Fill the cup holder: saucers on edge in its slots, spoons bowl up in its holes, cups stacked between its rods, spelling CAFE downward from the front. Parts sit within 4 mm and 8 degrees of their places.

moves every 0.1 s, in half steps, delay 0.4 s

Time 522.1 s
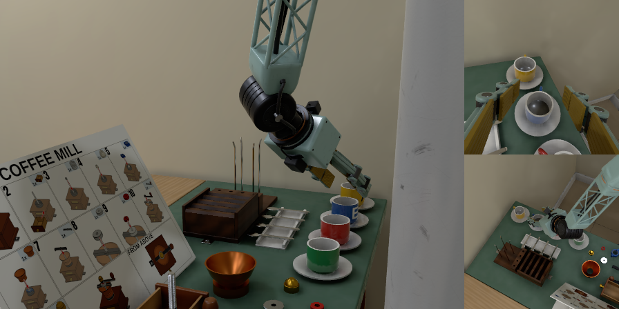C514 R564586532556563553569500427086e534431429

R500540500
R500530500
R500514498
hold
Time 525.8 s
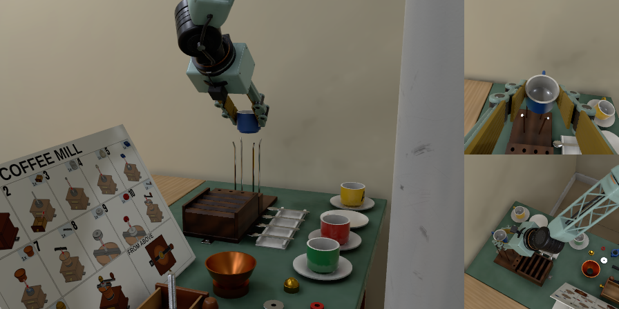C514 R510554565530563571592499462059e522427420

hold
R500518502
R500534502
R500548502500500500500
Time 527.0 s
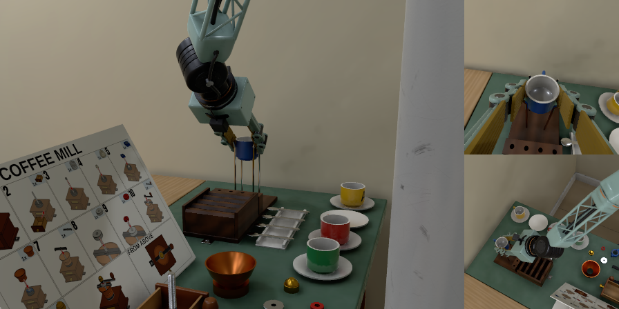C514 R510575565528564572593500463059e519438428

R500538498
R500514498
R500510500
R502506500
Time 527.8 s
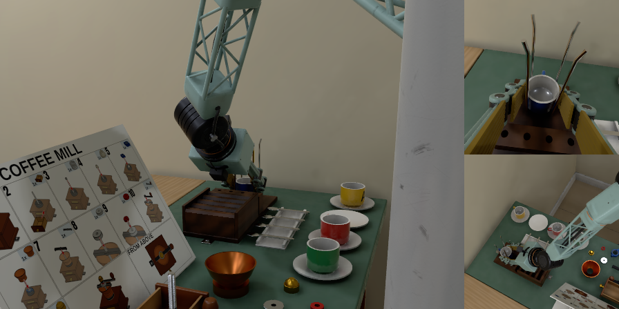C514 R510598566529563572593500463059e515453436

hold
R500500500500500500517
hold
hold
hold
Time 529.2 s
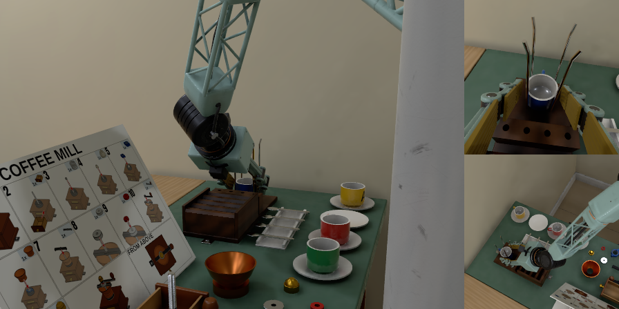C514 R507591560527562573594500465076e515443430

R536484402497490488500
R556504400497490488500
R560510399497488490500
R562510399497488492500
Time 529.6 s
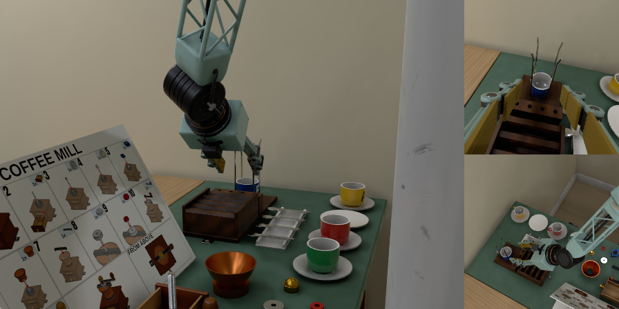C514 R504576542523562575596498472086e515426417

R562510397495490494500
R560512399494490497500
R560510397492490499500
R560510399492490501500
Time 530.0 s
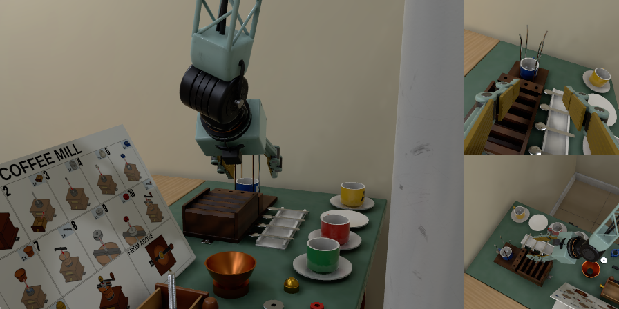C514 R514576521520560577598491482086e521417411

R560512397490492505500
R560512399491492507500
R560510397489494509500
R551516410489494511500
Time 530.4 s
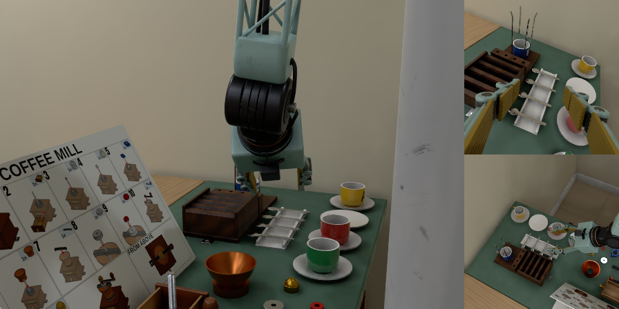C514 R526578500513562577599490491086e528410407

R539528434489496509500
R524536461491498507500
R510530485492500505500
R504518496
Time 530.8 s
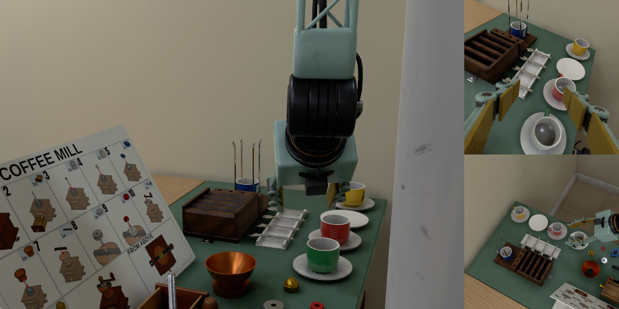C514 R538580479505566575600495497086e539406405

hold
hold
hold
R500522500498500500490
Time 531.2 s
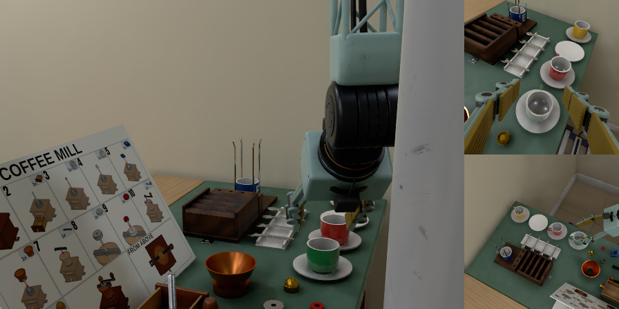C514 R542585472500570572600500499086e542408409

R500544500
R500558500
R500552500
R500540500
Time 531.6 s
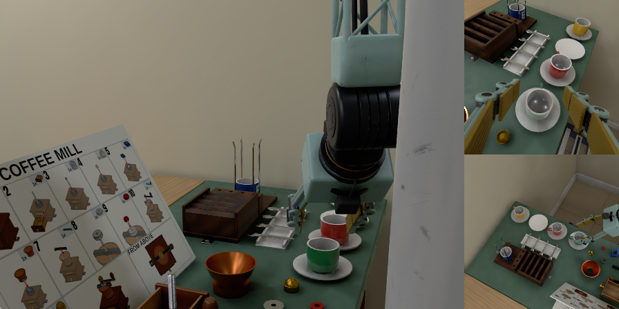C514 R542586472501570571600500499086e542409411

R500530500
R500516498
hold
hold
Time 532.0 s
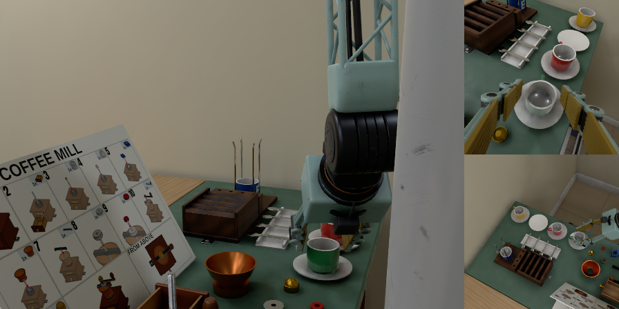C514 R542597472501571570600500499076e539420421

R502498500500500500476
hold
hold
hold
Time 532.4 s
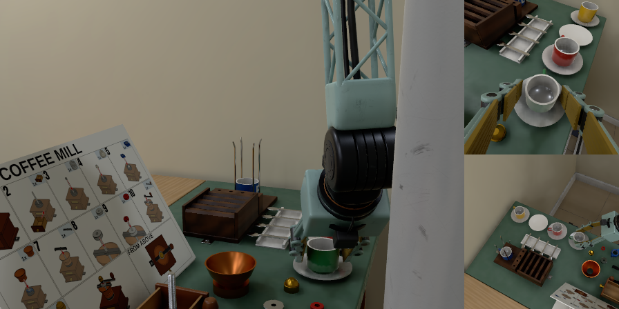C514 R542600472501571571600500499076e538422422

hold
hold
hold
R500500500500500500492
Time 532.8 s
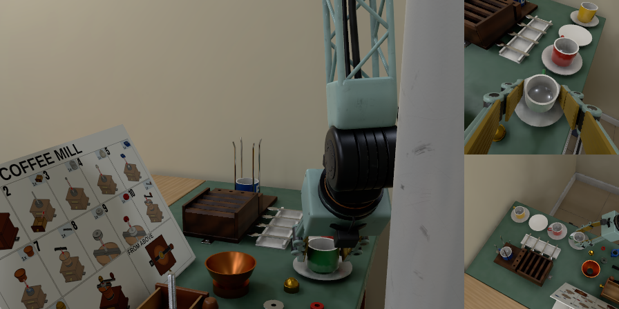C514 R542600472501571571600500499059e539422422

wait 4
R498462504502502504500
R495426511505502512500
R491408525500504522500
R483418548497504530500
R473436571491504533500
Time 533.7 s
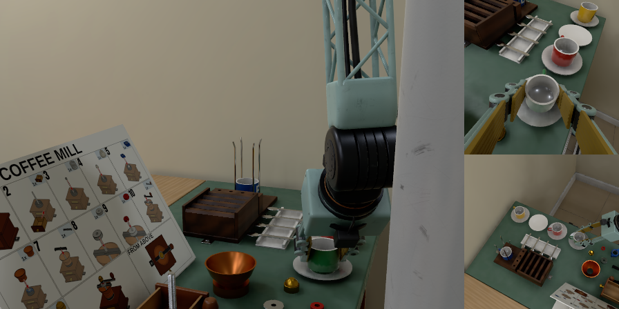C514 R542598473500570571600501498059e539421421

R468444584487502533500
R466452594485500530500
R468450598484498524500
R468450598486498516500
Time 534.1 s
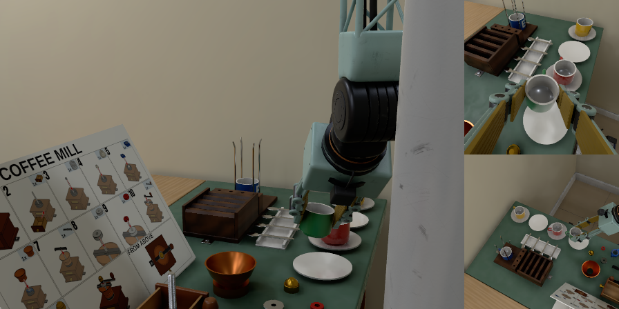C514 R538581481491570571598519494059e549404407

R468454596485500508500
R471458585490502499500
R474464575493502495500
R476468563497502492500
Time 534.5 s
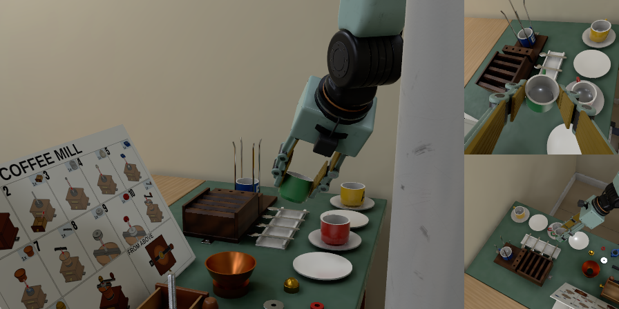C514 R531571501480576562594533490059e557399401

R485476548499502492500
R490482535499502494500
R493482527
R493486525500502496500
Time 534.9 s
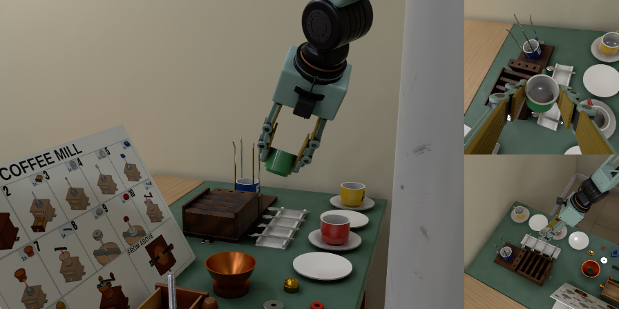C514 R526563516483581556595529486059e554399401

R495484529502502496500
R494490523499504494500
R495480533501504494500
R492488523499504494500
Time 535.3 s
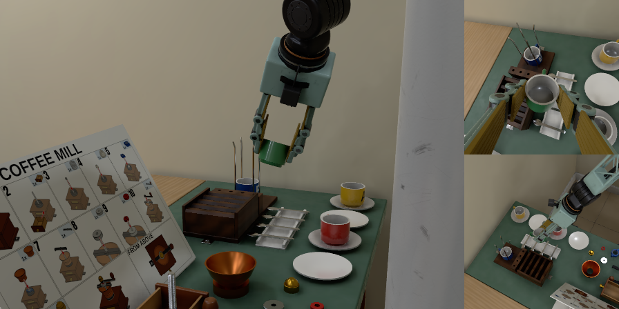C514 R524560523487582556595526484059e551400402

R486482540501506490500
R481468570507508485500
R476474575506512479500
R471470591510516477500
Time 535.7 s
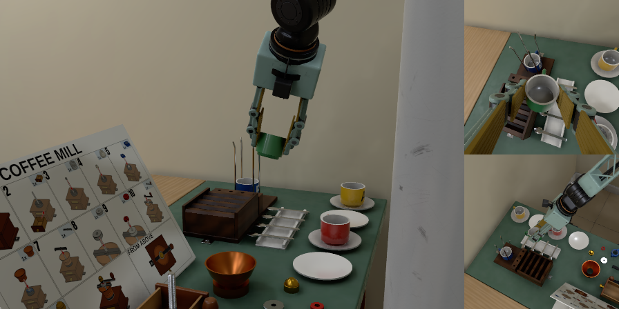C514 R522559526491584554596522482059e549402403

R467470604516518476500
R461482611520518478500
R465492604524516481500
R472508583522512484500
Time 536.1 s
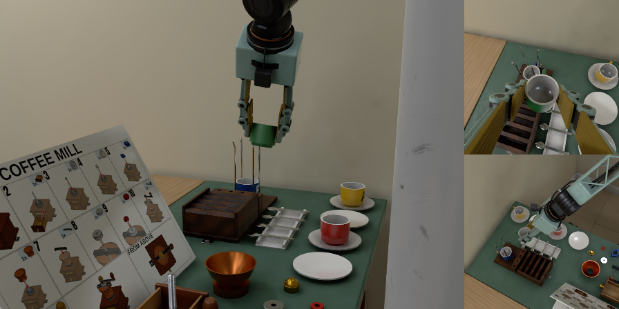C514 R518553541505582557596512476059e541407408

R482522556517508486500
R489522529513506491500
R495520511
hold
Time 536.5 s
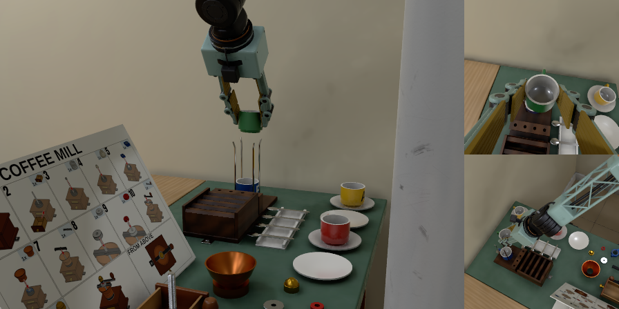C514 R511552562521575562594502465059e529421418

hold
hold
R500500498498500500500
hold
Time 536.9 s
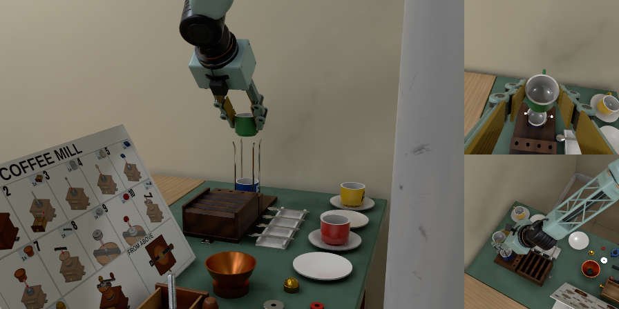C514 R509555566526570566593500463059e524427421

hold
R500514500
R500530500
R500542502
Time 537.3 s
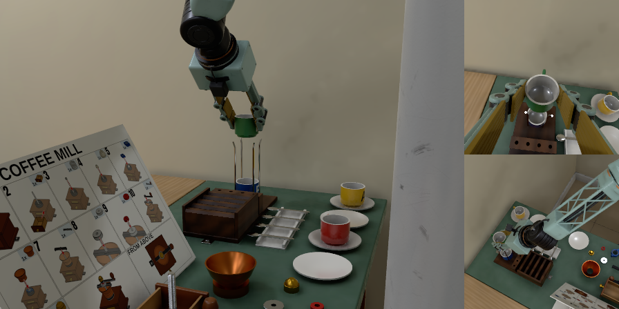C514 R509555565526571566593500463059e524427421

R500544502
R500544500
R500548500
R500564500
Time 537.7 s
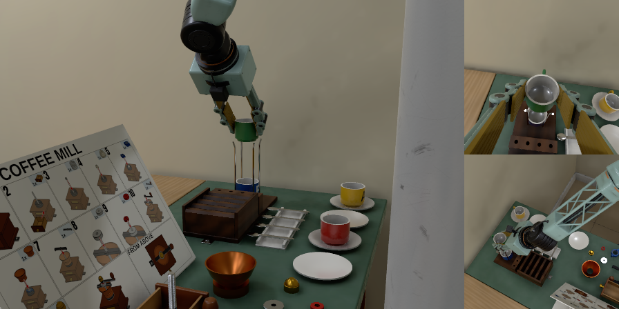C514 R509560565526571565593500463059e524429423

R500580500
R500582500
R498568498502500498500
R500546498
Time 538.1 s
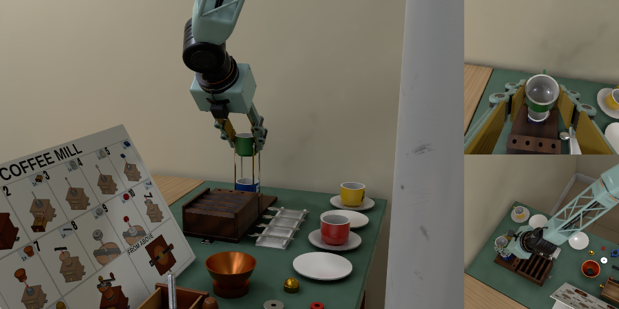C514 R510571566525571565593501464059e523434427

R500530500
R500512500
R500502500
hold
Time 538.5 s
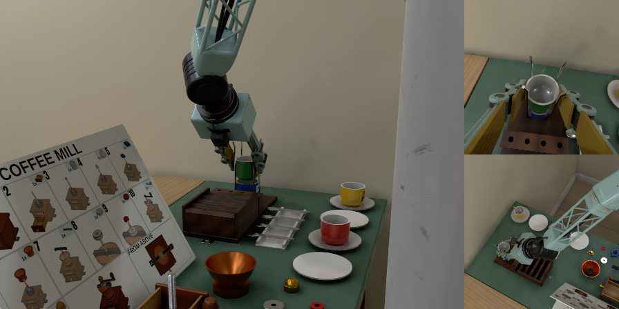C514 R509585566526570566593500463059e520443432

hold
R500502500500500500517
hold
hold
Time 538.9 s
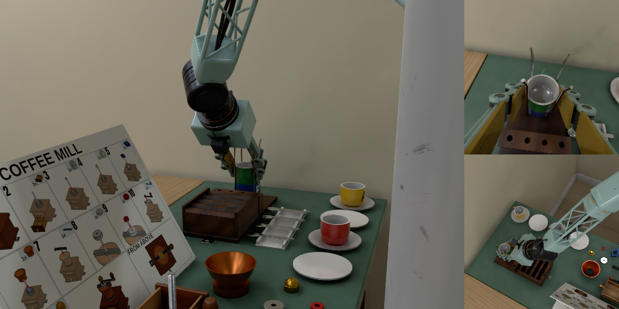C514 R509587566526571566593500463059e520444433

R500500500
hold
hold
R492492477498498500500
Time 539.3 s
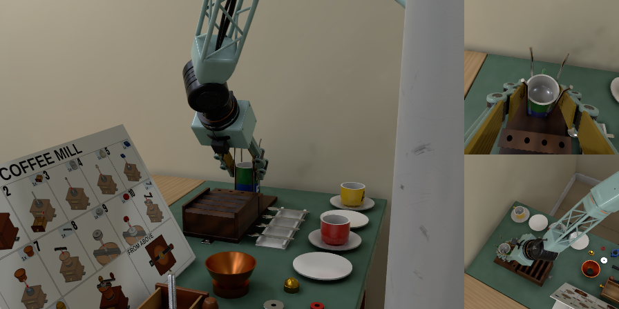C514 R509587566526571566593500463076e520444433

R475476438496496498500
R468458407494494497510
R473456396493494495500
R508470407491498495500
R559486428493504493500
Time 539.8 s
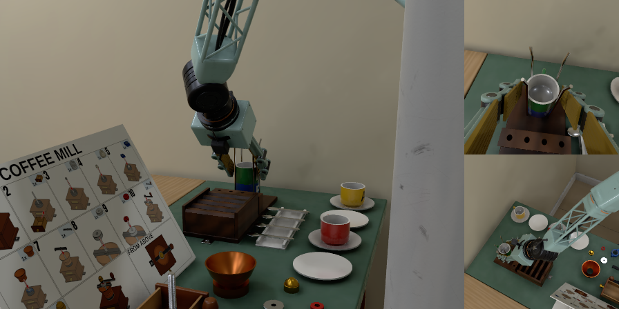C514 R509586563525571566593500464076e519440430

R602498451493510493500
R619504466495514494500
R621502481498516496500
R621504502502518496500
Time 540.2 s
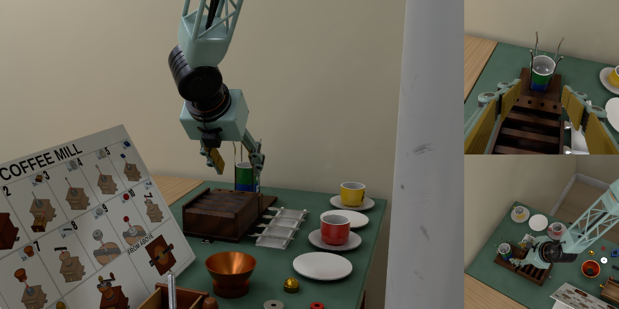C514 R506578543525572565595496468086e519427419

R617508524506518495500
R613506543508518495500
R610504553510516497500
R607506559514516499500
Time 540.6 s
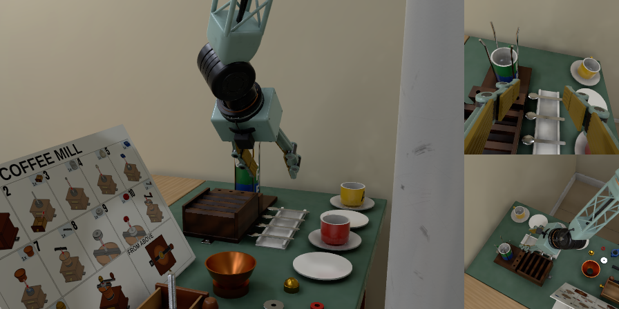C514 R529578537532572562592493460086e529423420

R605504562516514498500
R603506562516514498500
R592512555514512499500
R571522541512508497500
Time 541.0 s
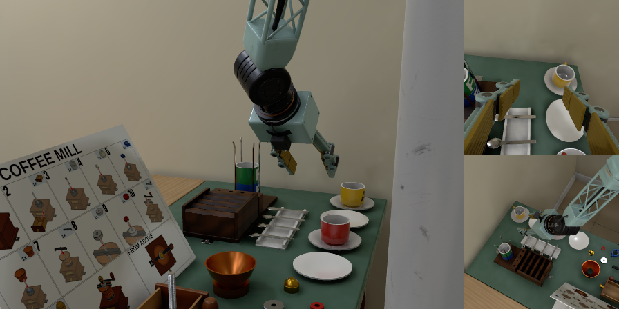C514 R552580546540568562586495450086e539428427

R543528526508504497500
R519524510
R506516501
R500508500502500498500
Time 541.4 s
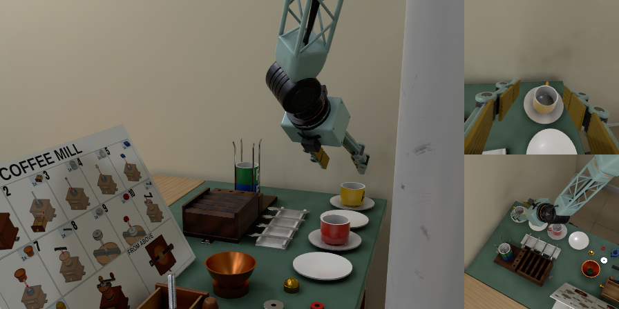C514 R572582557545563563581500442086e548435435

hold
hold
hold
R502522500500500500490
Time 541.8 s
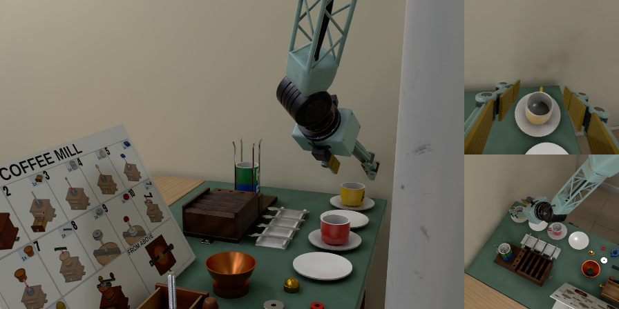C514 R575586559547561564581500441086e548439438

R502544500
R500558502
R500554500
R500540500
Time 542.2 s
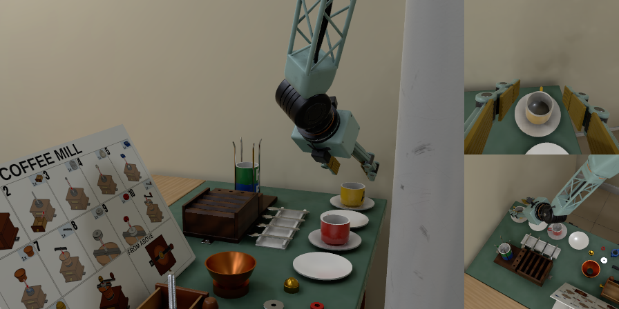C514 R575586559547560564581500441086e548440438

R500530500
R498514500
hold
hold
